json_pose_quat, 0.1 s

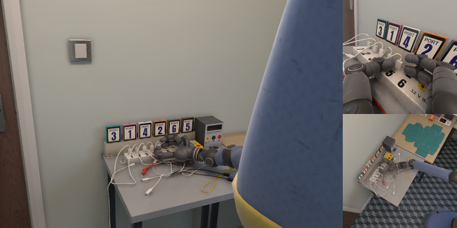R 941 -467 52, 97 25 -5, 25 -94 23, 20, tips 0 -22 157, 15 20 160, -15 21 160. Base. Camera 47 349 602, 67 -67 -31, -69 -72 4
{"arm": {"position": [0.941, -0.467, 0.052], "rotation": [0.007, -0.705, -0.173, -0.688], "gripper": 0.020, "thumb": [0.000, -0.022, 0.157], "index": [0.015, 0.020, 0.160], "middle": [-0.015, 0.021, 0.160]}, "base": [0.000, 0.000, 0.000]}

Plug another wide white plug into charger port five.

{"arm": {"position": [0.938, -0.465, 0.049], "rotation": [0.005, -0.704, -0.175, -0.688], "gripper": 0.025, "thumb": [0.000, -0.026, 0.159], "index": [0.015, 0.021, 0.160], "middle": [-0.015, 0.022, 0.160]}}
